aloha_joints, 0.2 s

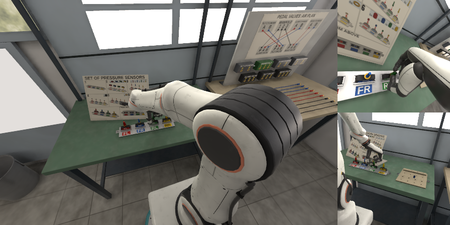R joints -19 -2 124 -58 51 70, 552 68 916, -2 0 -100, 81 -58 -1, 6, tips 25 47 154, 25 87 156, 9 62 103, -14 57 92, -31 57 81. Torso joints 422. Base. Camera 19 132 1492, 68 -21 -70, -30 -95 0
[-0.329, -0.030, 2.169, -1.011, 0.895, 1.219, 0.05, 0.025, 0.047, 0.154, 0.025, 0.087, 0.156, 0.009, 0.062, 0.103, -0.014, 0.057, 0.092, -0.031, 0.057, 0.081, 0.422, 0.000, 0.000, 0.000]

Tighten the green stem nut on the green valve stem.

[-0.250, -0.097, 2.240, -0.859, 0.638, 0.962, 0.05, 0.025, 0.047, 0.154, 0.026, 0.086, 0.156, 0.009, 0.062, 0.105, -0.014, 0.057, 0.093, -0.031, 0.057, 0.082, 0.422, 0.000, 0.000, 0.000]
